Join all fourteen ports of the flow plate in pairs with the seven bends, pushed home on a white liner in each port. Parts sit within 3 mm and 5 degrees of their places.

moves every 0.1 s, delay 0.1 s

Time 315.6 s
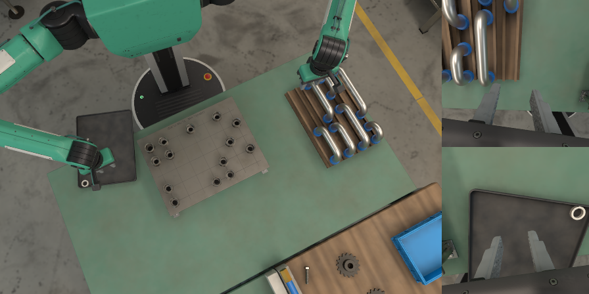C576 R387785301500600500411500455035e301708330 L567751368500600500405500468042e591709457

R458512481
R461511482
R471508487500500501500
R481504492
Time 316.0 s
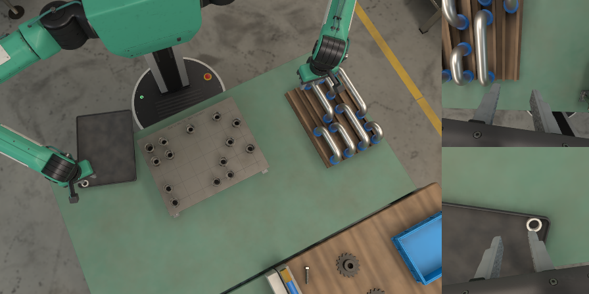C576 R369791292501600500411500455035e293711340 L567751368500600500405500468042e591709457

R491501497
hold
R500499501
hold
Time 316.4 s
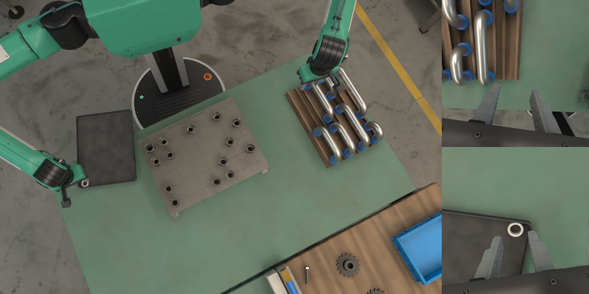C576 R364792289500600500411500455035e291711342 L567751368500600500405500468042e591709457

hold
hold
hold
R501499501
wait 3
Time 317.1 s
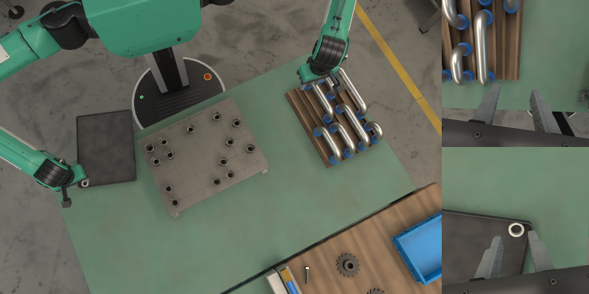C576 R365792289500600500411500455035e292711341 L567751368500600500405500468042e591709457

R499507501
R498515501
R499515501e504500495 Le500501498
R499511501
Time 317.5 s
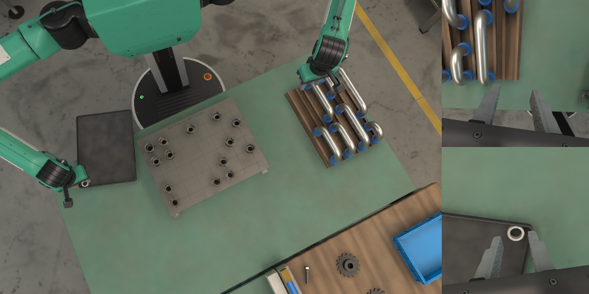C576 R364796290500600500411500455035e292712341 L567751368500600500405500468042e591709457

R500508500
R500507501
R500504501
R500505501
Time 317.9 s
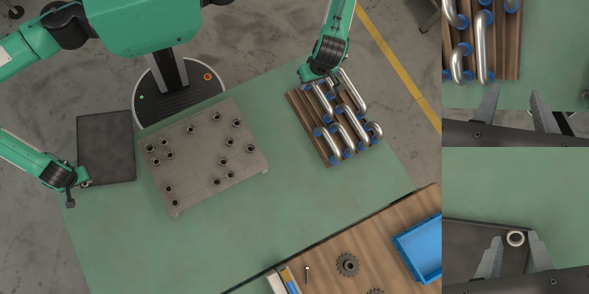C576 R364799289499600499411499455036e293712340 L567750368500600500405500468042e591709457

R500505501501500499483
hold
hold
hold
